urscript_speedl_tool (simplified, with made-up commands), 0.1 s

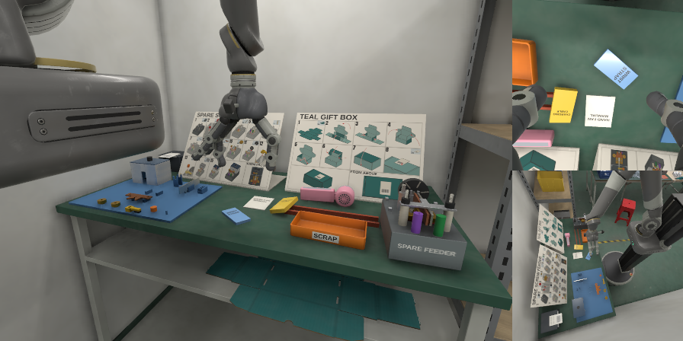R -30 157 646, 0 100 0, -94 0 34, 109, tips 0 -68 176, 30 122 159, 0 65 178, -30 125 157. Base. Camera 1130, 0 27 96, 100 1 0

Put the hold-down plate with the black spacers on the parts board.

speedl(in_tool([0.008, -0.237, -0.004, 0.00, 0.00, 0.00]), a=5)
rq_move(72)
set_thumb([0.000, 0.000, 0.000])
set_index([0.000, 0.000, 0.000])
set_middle([0.000, 0.000, 0.000])
set_ring([0.000, 0.000, 0.000])
set_base([0.000, 0.000, 0.00])
